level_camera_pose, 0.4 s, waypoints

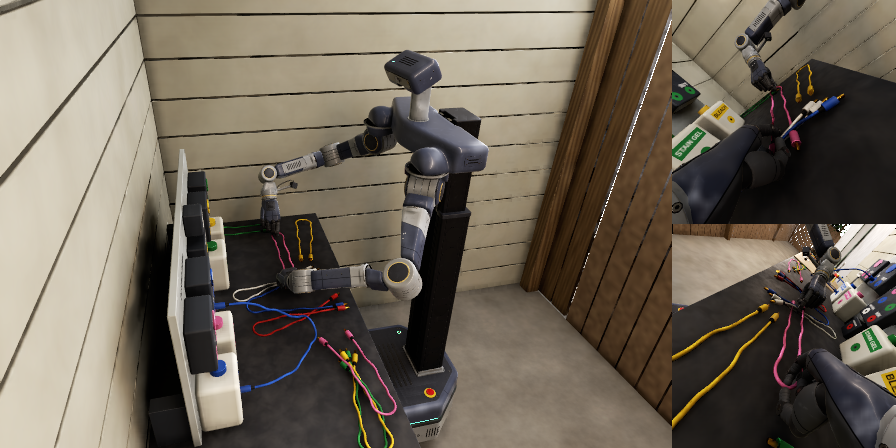R -219 991 1600, 0 100 0, 18 0 -98, 0, tips 18 45 106, 19 61 107, 6 45 63, -10 43 56, -22 42 51. L -126 1019 1274, -10 96 26, 37 28 -89, 0, tips 32 -78 94, 29 -111 121, 5 -40 64, -10 -38 58, -22 -38 54. Base. Camera 1014, 1 51 86, 100 -2 0
R445748650500600500518500402000t500500500i500500500m500500500r500500500l500500500 L469755569490596526537528411000t500500500i500500500m500500500r500500500l500500500 B500500500

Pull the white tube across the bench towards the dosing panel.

R445748651500600501518501402000t502510493i501491496m500500501r500499501l501499500 L469755567490596525537527411000t500501501i499504501r500500501
